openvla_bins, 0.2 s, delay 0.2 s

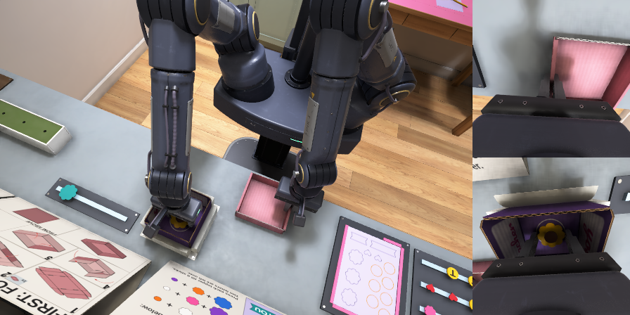R -148 159 731, -9 51 86, -92 -37 13, 55. L 151 143 778, -8 51 86, -93 -34 11, 6. Base. Camera 745, 9 -51 -86

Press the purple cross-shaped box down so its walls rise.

128 129 131 128 128 128 113 128 128 128 128 128 128 0 128 128 128
